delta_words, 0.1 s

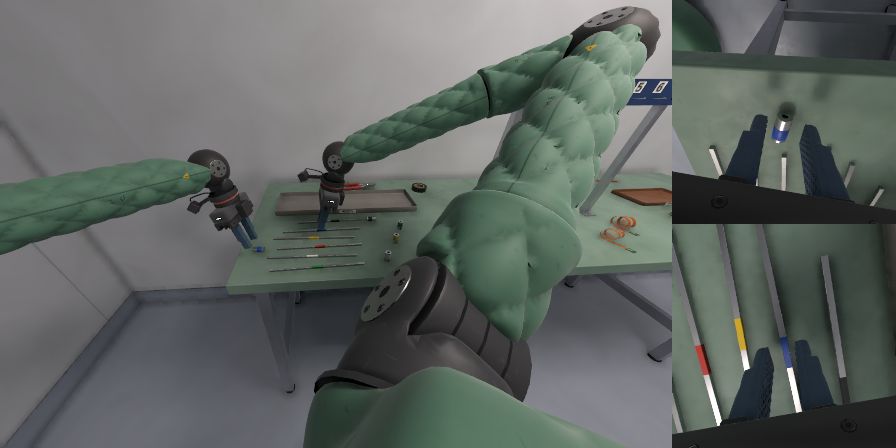R -46 395 590, -26 97 -3, -11 0 99, 21. L -240 389 492, 25 97 -3, 12 0 99, 30. Camera 1230, 0 56 83, 100 0 0

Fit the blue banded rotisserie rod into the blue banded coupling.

R down 14 cw 1 L right 3 down 17 tipaway 0
